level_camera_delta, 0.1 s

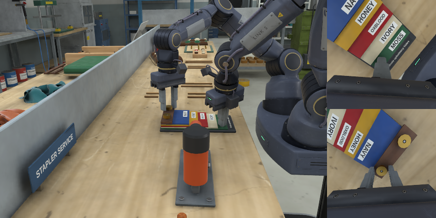R 10 337 973, 0 100 0, -83 0 -56, 34. L 177 362 878, 1 96 26, 87 -14 47, 0. Base. Camera 388, -1 34 94, 100 2 0

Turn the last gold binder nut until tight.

R500501500500438500500 L501506500500500499501 B500500500
